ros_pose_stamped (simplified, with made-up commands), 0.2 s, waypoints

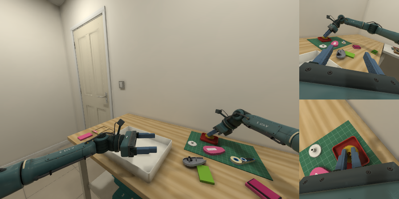R 650 -473 48, 57 30 -77, 47 -88 0, 13. L 489 -74 135, -10 -99 1, -99 10 1, 85. Base. Camera 121 -12 389, 97 -13 -19, -13 -99 0
right_pose: {position: {x: 0.6503, y: -0.4726, z: 0.0478}, orientation: {x: -0.912, y: -0.227, z: -0.331, w: 0.081}}
right_gripper: {position: 0.0128}
left_pose: {position: {x: 0.4895, y: -0.0741, z: 0.1349}, orientation: {x: 0.474, y: -0.521, z: 0.475, w: 0.529}}
left_gripper: {position: 0.0850}
base: {forward: 0.0000, left: 0.0000, turn_left: 0.000}

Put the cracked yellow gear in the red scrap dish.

right_pose: {position: {x: 0.6505, y: -0.4725, z: 0.0359}, orientation: {x: -0.912, y: -0.228, z: -0.330, w: 0.082}}
right_gripper: {position: 0.0101}
left_pose: {position: {x: 0.4899, y: -0.0742, z: 0.1346}, orientation: {x: 0.474, y: -0.521, z: 0.475, w: 0.529}}
base: {forward: -0.0001, left: 0.0002, turn_left: 0.000}
